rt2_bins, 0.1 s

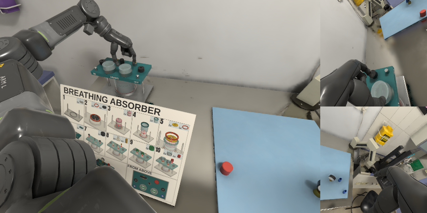R 365 -385 484, 0 0 -100, 100 0 0, 96, tips 15 -12 123, 21 106 124, 4 106 125, -13 107 122, -28 104 102. L 413 576 210, 0 0 -100, -74 67 0, 36, tips 20 -13 125, 13 -82 125, 6 -45 63, -10 -43 56, -22 -42 51. Base. Head 41 45. Camera 53 56 550, 53 46 -71, 66 -75 0

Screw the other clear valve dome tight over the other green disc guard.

0 128 128 128 128 128 128 0 128 128 128 128 128 128 128 128 128 128 128 128 128 128 128 128 111 128 128 128 139 140 126 131 128 129 125 128 128 129 130 128 127 130 128 128 130 128 128 128 128 128
